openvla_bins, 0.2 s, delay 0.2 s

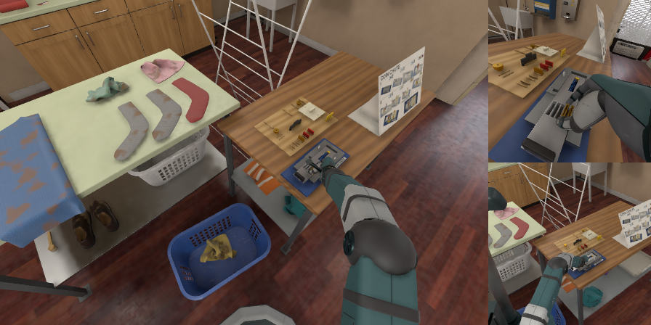R 297 25 926, -33 21 92, 74 -55 39, 19, tips 15 23 124, 15 70 125, 7 45 62. Base. Head 85 55. Camera 825, 0 -57 -82

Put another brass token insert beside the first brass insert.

128 128 128 128 128 128 78 128 126 128 128 131 128 128 127 133 128 128 128 128 128
